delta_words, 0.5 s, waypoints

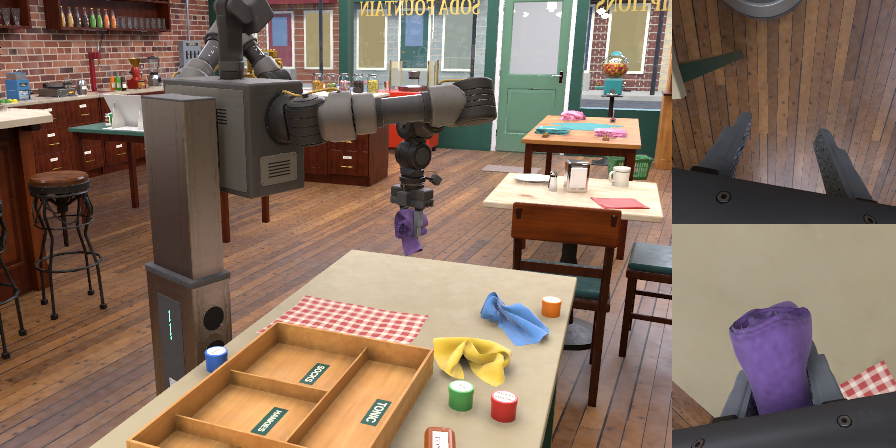R 202 497 1741, 0 100 0, 72 0 -69, 33. L -183 409 2144, -1 100 0, -77 0 64, 59. Base. Camera 657, 0 26 96, 100 0 0

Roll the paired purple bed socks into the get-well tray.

R right 0 close 1 L right 0 B500500486
